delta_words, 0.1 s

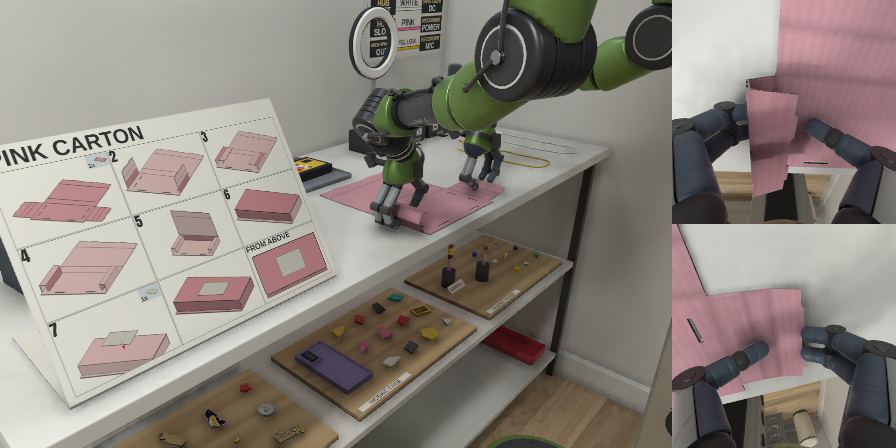R 330 421 1178, 14 98 14, 68 -20 70, 31, tips 0 -24 130, 12 25 132, -12 24 132. L 128 428 984, 2 100 3, 69 -4 72, 43, tips 0 30 129, 12 -30 130, -12 -30 130. Base. Camera 429, 0 40 92, 100 0 0

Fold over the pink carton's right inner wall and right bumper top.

R left 4 near 3 tipaway 7 tipright 7 close 15t500497502i500490496m500494497 L right 1 down 14 near 1 tipnear 2 tipleft 1 open 17t500518506i500500500m500500500 B500500500
